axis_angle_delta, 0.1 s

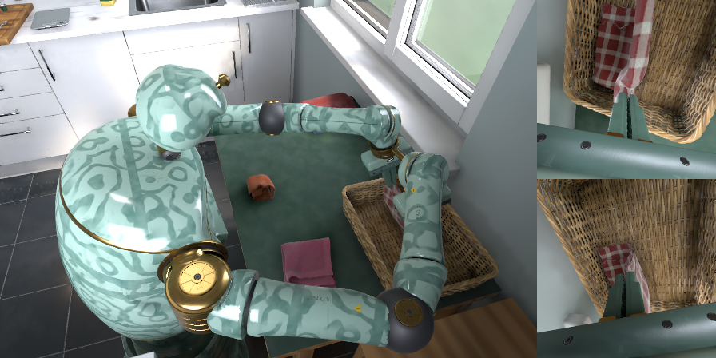R 648 -184 149, 34 5 -94, -93 14 -33, 2. L 661 -50 142, 31 -13 -94, -94 13 -32, 2. Base. Camera 120 -530 840, 25 64 -72, 92 -38 -2

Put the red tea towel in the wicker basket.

right position: -3.3 0.6 -3.6; rotation: 0.14 0.99 0.00 8.5; gripper: 0.0
left position: -3.4 0.5 -3.6; rotation: 0.14 0.99 0.00 8.5; gripper: 0.0
base: 0.0 0.0 0.0
